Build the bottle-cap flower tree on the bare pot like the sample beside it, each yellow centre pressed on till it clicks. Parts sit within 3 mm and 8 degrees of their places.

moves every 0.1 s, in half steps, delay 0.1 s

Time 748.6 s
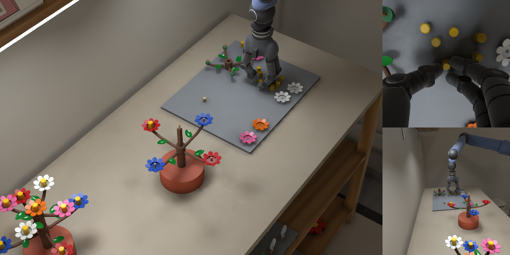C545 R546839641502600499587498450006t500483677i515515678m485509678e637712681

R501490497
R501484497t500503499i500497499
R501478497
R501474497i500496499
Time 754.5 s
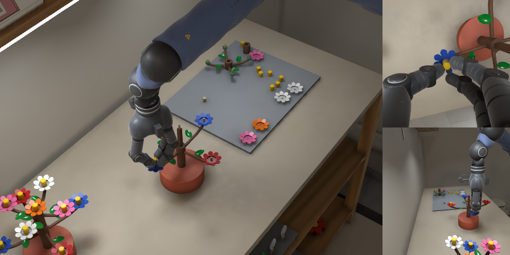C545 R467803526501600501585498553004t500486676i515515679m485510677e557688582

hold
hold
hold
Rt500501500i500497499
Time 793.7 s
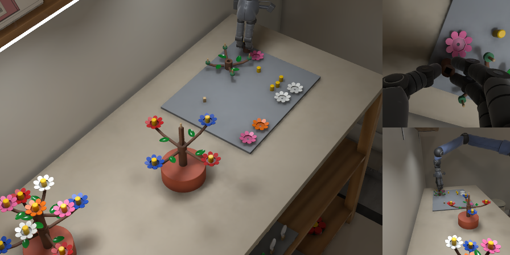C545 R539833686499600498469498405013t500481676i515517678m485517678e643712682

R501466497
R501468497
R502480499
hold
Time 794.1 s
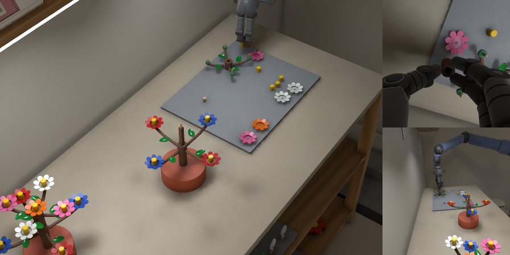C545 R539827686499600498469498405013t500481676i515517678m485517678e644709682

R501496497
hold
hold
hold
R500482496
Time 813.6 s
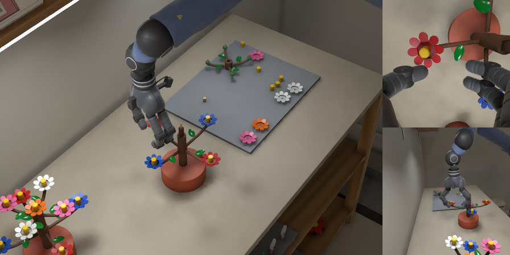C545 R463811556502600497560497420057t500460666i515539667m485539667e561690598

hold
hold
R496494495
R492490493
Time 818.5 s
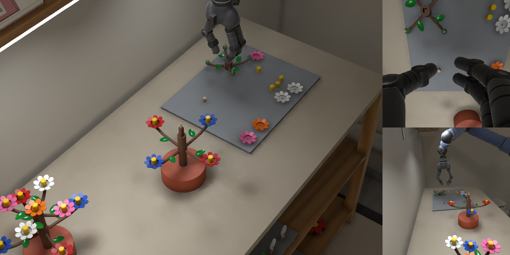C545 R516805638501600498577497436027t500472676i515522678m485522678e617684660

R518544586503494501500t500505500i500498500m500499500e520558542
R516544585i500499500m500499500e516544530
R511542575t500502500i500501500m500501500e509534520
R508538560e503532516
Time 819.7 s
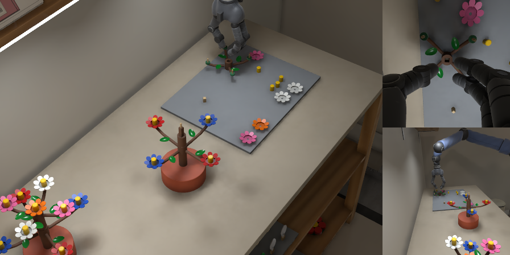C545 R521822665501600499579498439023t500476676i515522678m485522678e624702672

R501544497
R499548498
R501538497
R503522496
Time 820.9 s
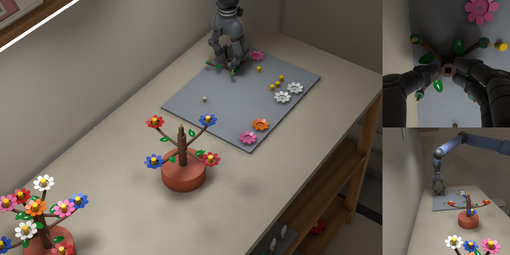C545 R521836665501600499579498439022t500476676i515522678m485521678e622711674

Rt500501500i500501500m500496500
Rt500502500i500499500m500499500
Rt500504498i500497499m500497499
Rt500507497i500495498m500496498
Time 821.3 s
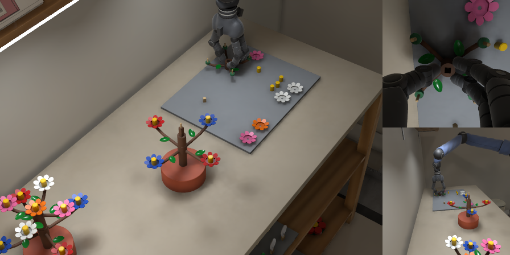C545 R521836665501600499579498438017t500479677i515520678m485519678e622711674

Rt500505498i500496499m500497499
R501492497t500505499i500495499m500496499
R501482497
R503474496
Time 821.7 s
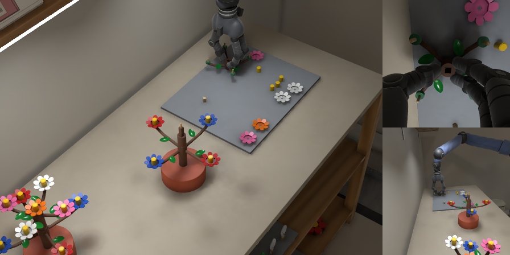C545 R521835665501600499579498438016t500480676i515519678m485518678e622711674

R503470496t500506498
R501468497
R499466498500498500500
R502474499
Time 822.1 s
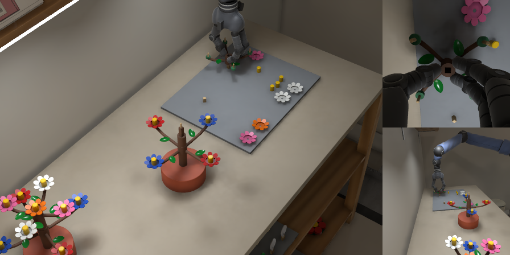C545 R521829665501600499579498439015t500480677i515519678m485518678e624709674

Ri500495498
R501494497
hold
hold
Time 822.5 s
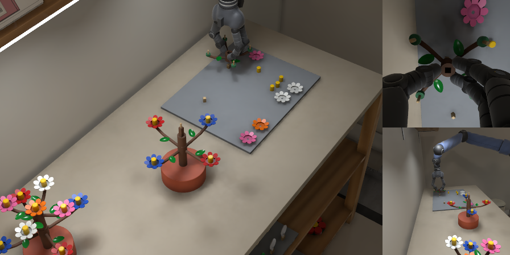C545 R521827665501600499579498439015t500480677i515519678m485518678e624707674

R502482495
R502466490
R504446476e503474492
R505430458
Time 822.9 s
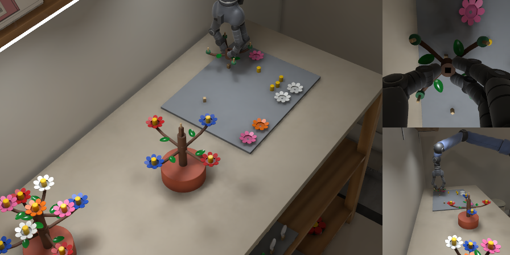C545 R522822664501600499579498439015t500480677i515519678m485518678e625706674

R502424437500502500500
R499428423499504498500
R490432414
R486438409499502498500e469450462
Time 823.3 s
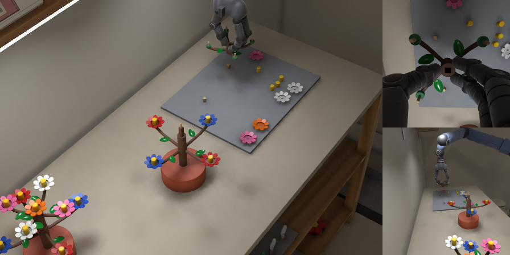C545 R521807650501600499578498438015t500480677i515519678m485518678e625698671

R483444407502504499500e466436452
R478446406500504500500e464452455
R475452405499504498500e459472460
R471454405e455474457
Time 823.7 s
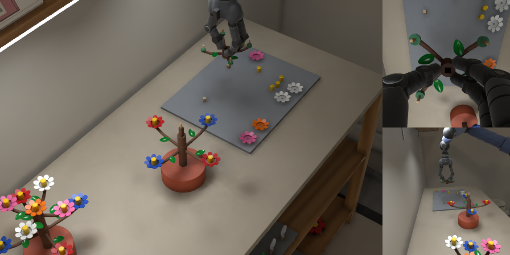C545 R517795629501600499577499436015t500480677i515519678m485518678e619686662

R469458406499502498500e456456443
R466458403498504501500e455454437
R465460402e453470442
R464464404500504500500e449484447
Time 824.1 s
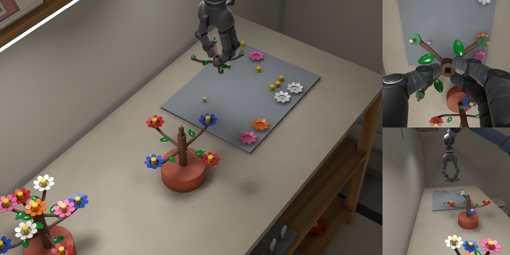C545 R509786609501600499575498434015t500480677i515519678m485518678e609676649

R459468404e443490445
R459472402499504498500e444494442
R459474402e446490437
R459476402498502501500e454472422
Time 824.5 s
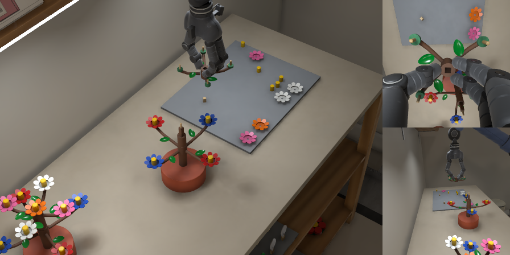C545 R499780588502600499573498432015t500480677i515519678m485518678e597672636

R456478401499504503500e455474417
R456484401e448492423
R455492404500502500500
R455498404
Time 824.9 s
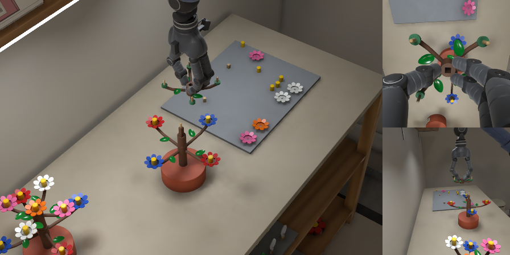C545 R491776569502600499572498430015t500480677i515519678m485518678e587667618

R458504411498502501500
R467510420
R481514445
R490514465501500502500e479512474
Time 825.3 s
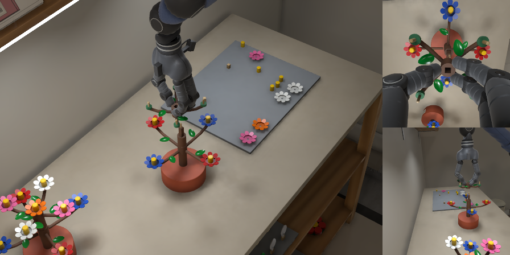C545 R481778548502600498571497429015t500480677i515519678m485518678e575670603

R494506483
hold
R501498497
hold
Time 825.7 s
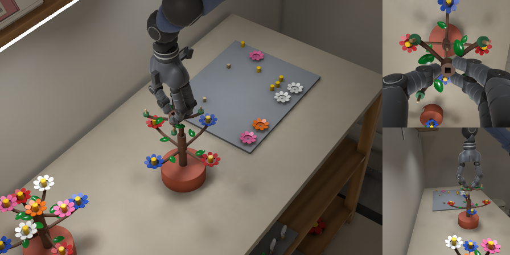C545 R479780546502600499571498429015t500480677i515519678m485518678e573671600

hold
hold
R512500507
R522504518
R523516520
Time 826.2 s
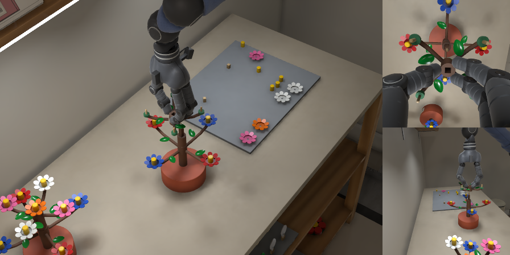C545 R480780546502600499571498429015t500480677i515519678m485518678e574671601

R518528514498500501500
R509532505
R502526499
R500518496
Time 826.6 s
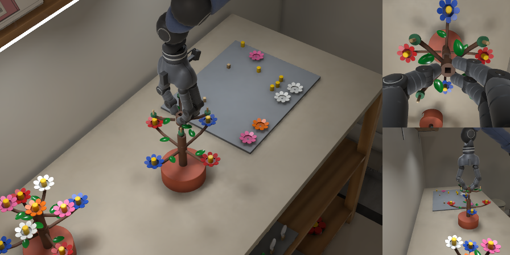C545 R484786550501600498571498429015t500480677i515519678m485518678e575674608

R503512496
R504508498
R502506499
R501504497
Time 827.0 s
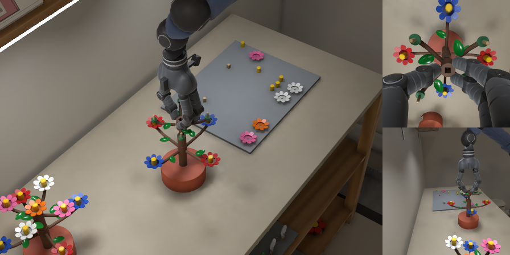C545 R484790550501600498571498429015t500480676i515519678m485518678e574676609

hold
hold
hold
R501506497
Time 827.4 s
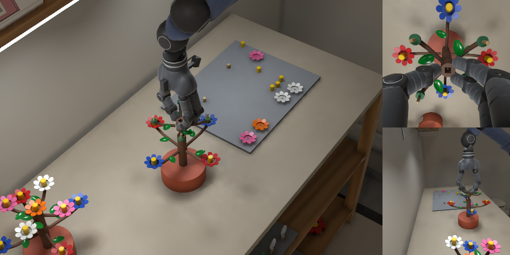C545 R483790550501600498571498429015t500480676i515519678m485518678e574677609

R501516497t500505498i500496499
R501520497t500504498i500497499m500497499e491510495
R501518497e492510497
R501512497
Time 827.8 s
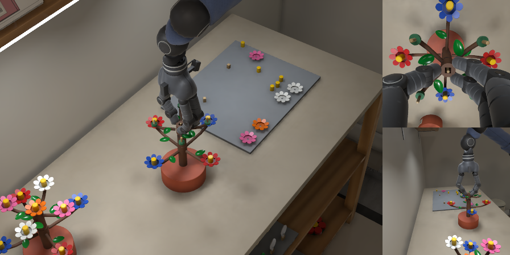C545 R483794550501600498571498429015t500480676i515519678m485518678e573678609

R501508497t500503499i500498499m500498499
Rt500501500i500499500m500499500
Rt500499500i500501500m500501500
Rt500498500i500502500m500502500
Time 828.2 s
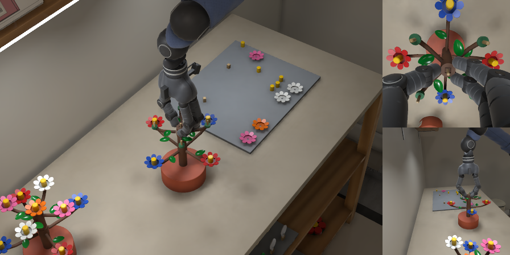C545 R483796550501600498571498429016t500480676i515519678m485518678e572679609

Rt500497500i500503500m500503500
Rt500498500
Rt500499500i500501500m500502500
R502492499
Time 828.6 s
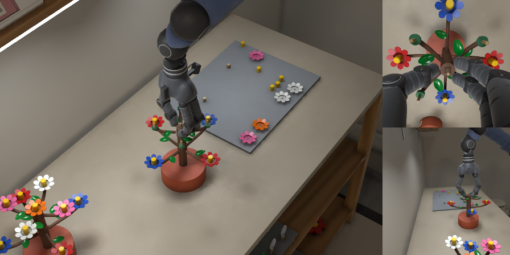C545 R483796550501600498571498429022t500477676i515522678m485521678e572679609

R502484499m500501500
R501478497t500499500
R501478497
hold
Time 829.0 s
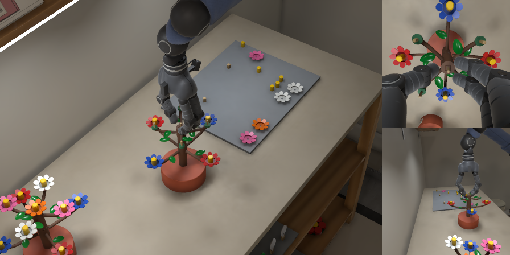C545 R483793550501600498571498429023t500476676i515522678m485522678e573678609

R503496496
hold
hold
R501488497
R501478497
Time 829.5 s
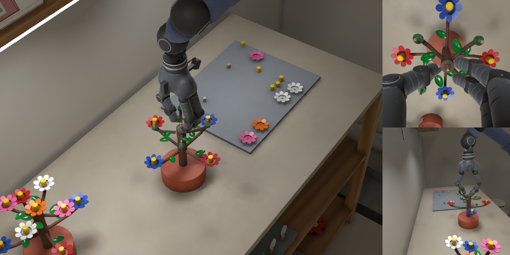C545 R483792550501600498571498429023t500476677i515522678m485522678e573677609

R501472497
R503476496
R501484497
hold
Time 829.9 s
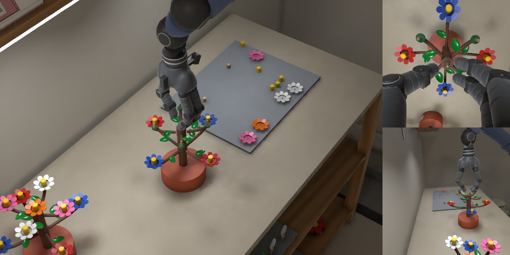C545 R484788550501600498571498429023t500476677i515522678m485522678e575675608

hold
hold
Rt500497501i500504501m500504501
Rt500482505i500520505m500520505
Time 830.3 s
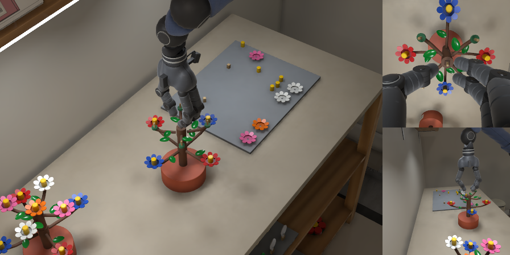C545 R483787550501600498571498429023t500476677i515522678m485522678e575675608

Rt500461507i500544506m500544506
Rt500442501i500551502m500551502
Rt500451496i500550495m500550495
Rt500469493
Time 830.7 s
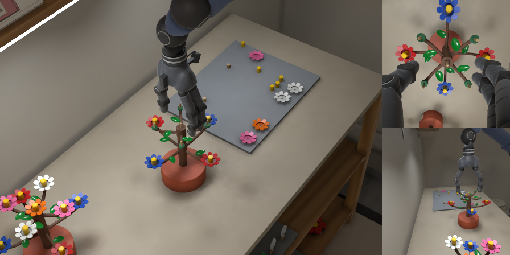C545 R483787550501600498571498429113t500430683i515567684m485567684e575675608

Rt500486495i500517495m500517495
Rt500493498
hold
Rt500499500i500500499m500500499
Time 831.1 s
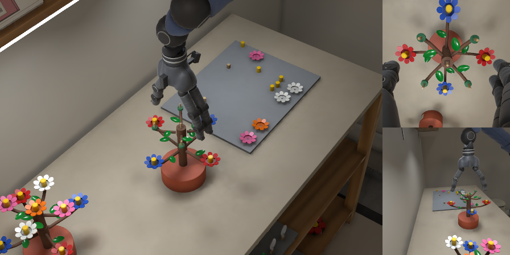C545 R483787550501600498571498429152t500408677i515590678m485590678e575675608

R504490498t500510500i500491500m500491500
R507478501t500513500i500488500m500488500
R521472512i500488500m500488500
R539474526t500508499i500489500m500489500
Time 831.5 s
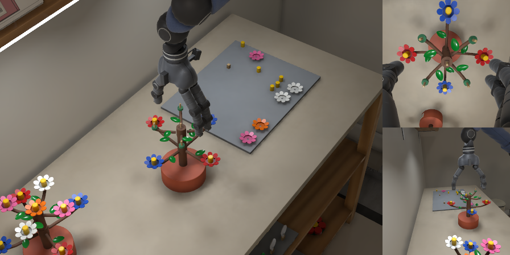C545 R484784551501600498571498429139t500418677i515580678m485580678e576673608

R557486542500504500500t500507500i500489500m500489500e539486550
R570504551502508499500t500507500i500489500m500489500
R575520555502508499500t500507500i500489500m500489500
R575532556499510498500t500507500i500489500m500489500
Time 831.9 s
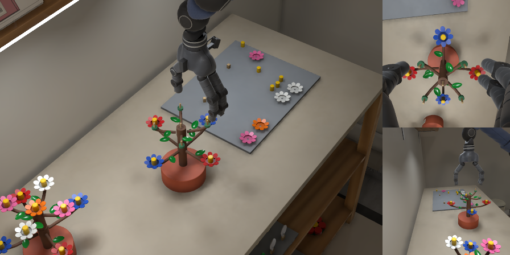C545 R498783560500600499568499427118t500426677i515567678m485567678e585670619

R571538553499510498500t500507500i500489500m500488500e543522573
R570544551499510498500t500508500i500489500m500488500e542524566
R569546547499510498500t500509500i500488500m500488500
R567550548501510497500t500509499i500488496m500488495
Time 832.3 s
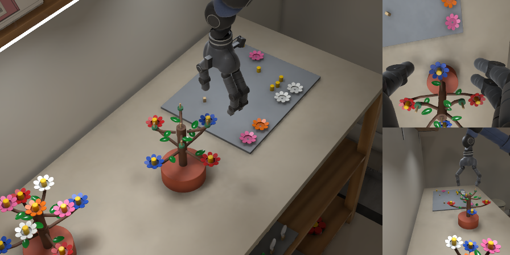C545 R513793573501600498562498422096t500435677i515554678m485553678e596674636

R564556547502510499500t500509500i500488491m500488490
R561560544500510500500t500509500i500488486m500492491
R560564543499510498500t500509500i500495492m500496492e534540553
R557568542499510498500t500511495i500497494m500497494e531540547
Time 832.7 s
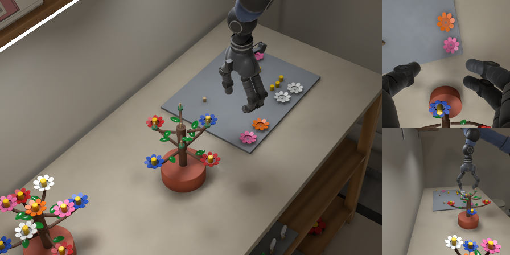C545 R527806583501600497556497417070t500446677i515538668m485540669e604682650

R553572537500508500500t500512490
R549574534500508500500t500511487m500499498
R540574528t500504500i500498499m500498499
R530570521502502499500t500498502i500500499m500500499e505542524
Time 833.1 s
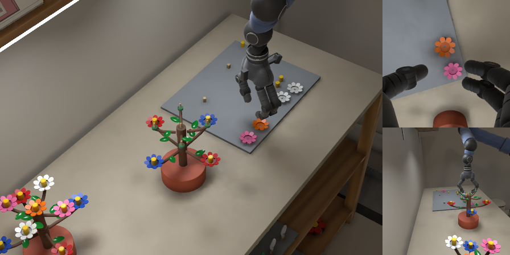C545 R539823592501600497550497414054t500460666i515537664m485537664e611692660

R521554512502502499500t500501497e498534514
R513536505t500502497i500499500m500499500e499526512
R507520501t500504497i500498500m500498500e500516509
Rt500501497i500500501m500500501e500510504
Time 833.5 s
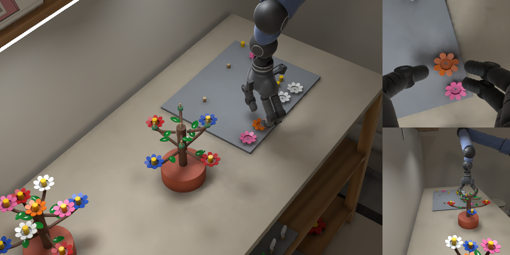C545 R543835595502600497550497413052t500461666i515536664m485536664e611699664

Ri500501500m500501500
R501498497i500502500
hold
R500504496
R499512494
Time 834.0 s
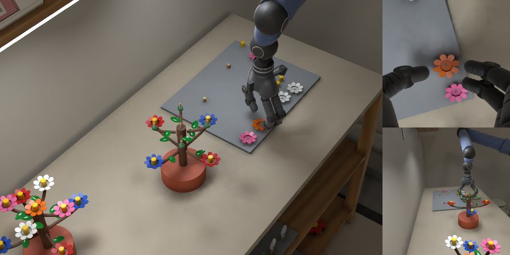C545 R543835595501600498550497413052t500462663i515537664m485537664e611700664

R499520494
R500524496
R501522497
R501514497e496510502
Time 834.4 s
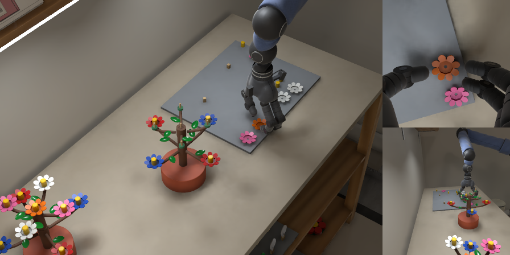C545 R542840594502600498550497413052t500462663i515537664m485537664e609703664

R501508497e498504501
R501504497
R501504497
hold
